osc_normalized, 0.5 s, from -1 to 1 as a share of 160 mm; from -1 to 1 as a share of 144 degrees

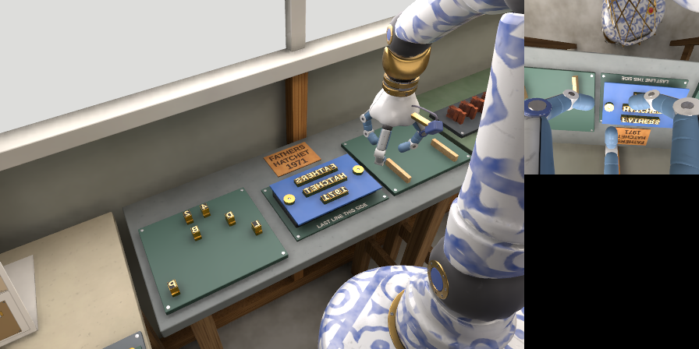R 290 -257 139, 0 1 -100, 76 65 0, 50, tips 0 -33 134, 29 16 134, -29 16 134. Base. Camera 89 346 665, 49 -53 -69, -78 -63 -6

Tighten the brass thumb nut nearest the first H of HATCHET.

done
